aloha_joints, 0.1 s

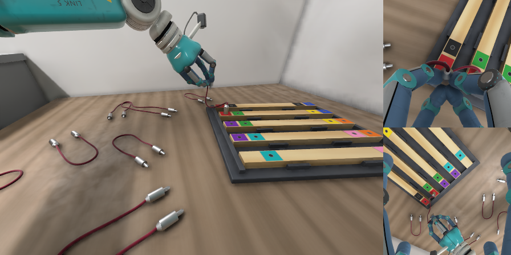R joints 104 60 -51 104 120 -115 -12, 372 -193 367, 0 0 -100, 0 100 0, 126, tips 0 -73 123, 72 0 123, 0 72 123, -72 0 123. L joints 76 26 -62 78 -96 50 -48, 557 -70 110, 21 -68 -70, -37 -72 58, 4, tips 0 11 121, 14 0 122, 0 -6 118, -4 0 118. Torso joints 367. Base. Head -3 32. Camera 168 -5 199, 85 -4 -52, -5 -100 0
[1.323, 0.457, -1.084, 1.354, -1.679, 0.865, -0.832, 0.03, 0.000, 0.011, 0.121, 0.014, 0.000, 0.122, 0.000, -0.006, 0.118, -0.004, 0.000, 0.118, 1.822, 1.039, -0.886, 1.815, 2.091, -2.007, -0.209, 1.00, 0.000, -0.073, 0.123, 0.072, 0.000, 0.123, 0.000, 0.072, 0.123, -0.072, 0.000, 0.123, 0.367, 0.000, 0.000, 0.000, -0.052, 0.550]

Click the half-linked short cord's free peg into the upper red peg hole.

[1.294, 0.442, -1.095, 1.328, -1.667, 0.837, -1.010, 0.00, 0.000, -0.003, 0.113, -0.010, 0.000, 0.106, 0.000, 0.009, 0.108, 0.009, 0.000, 0.108, 1.822, 1.040, -0.885, 1.815, 2.092, -2.006, -0.209, 1.00, 0.000, -0.073, 0.123, 0.072, 0.000, 0.123, 0.000, 0.072, 0.123, -0.072, 0.000, 0.123, 0.367, 0.000, 0.000, 0.000, -0.053, 0.550]
